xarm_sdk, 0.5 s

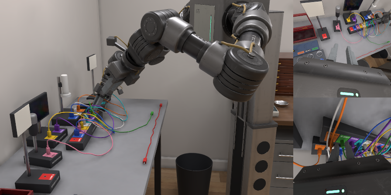R 571 -328 71, 53 21 -82, -37 93 0, 20. L 539 271 342, 45 -54 -71, -77 -64 0, 27. Base. Camera 623 1255 625, -19 -93 -31, -98 20 -2
right.set_servo_cartesian([571.3, -327.7, 71.3, 179.9, 34.9, -158.3])
right.set_gripper_position(152)
left.set_servo_cartesian([539.2, 270.6, 341.5, 179.8, -44.9, -49.8])
left.set_gripper_position(207)
base.move(0.0, 0.0, 0.0)

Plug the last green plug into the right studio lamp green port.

right.set_servo_cartesian([519.5, -349.4, 173.2, 179.6, 43.6, -158.3])
left.set_servo_cartesian([538.7, 270.8, 341.7, 179.8, -45.0, -49.8])
